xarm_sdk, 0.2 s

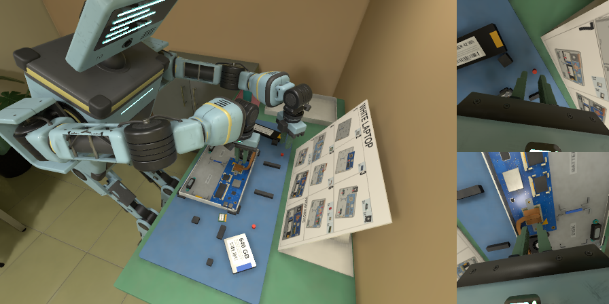R 527 44 58, 1 -1 -100, -100 0 -1, 17. L 669 176 70, 0 0 -100, 71 -70 0, 24. Base. Camera 666 -494 646, -24 67 -71, 94 34 1
right.set_servo_cartesian([526.9, 44.2, 57.8, -179.7, -0.5, -90.2])
right.set_gripper_position(134)
left.set_servo_cartesian([669.0, 176.1, 69.8, 180.0, 0.0, 45.5])
left.set_gripper_position(184)
base.move(0.0, 0.0, 0.0)

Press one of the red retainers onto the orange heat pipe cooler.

right.set_servo_cartesian([545.4, 8.2, 62.7, -180.2, -0.4, -94.2])
left.set_servo_cartesian([668.9, 168.3, 59.2, 180.0, 0.0, 45.5])
base.move(0.0, 0.1, 0.0)
